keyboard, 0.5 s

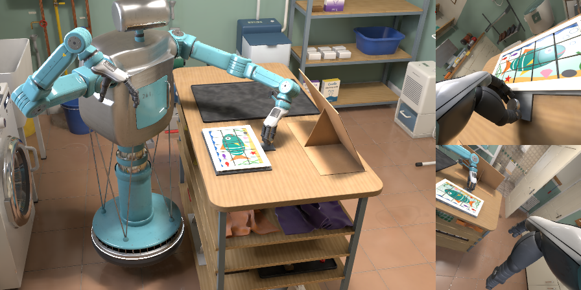R -303 688 1405, 0 100 0, 98 0 -20, 96, tips 15 -12 123, 21 106 124, 4 106 125. L 232 1010 1726, 0 100 -1, 58 0 81, 26, tips 18 -24 124, 24 -65 125, 7 -64 125. Base. Camera 1050, 1 52 86, 100 -2 0

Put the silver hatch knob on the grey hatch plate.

L> d1 q37 z11 thumb -2 5 0 index 0 -7 0 middle 0 -7 0
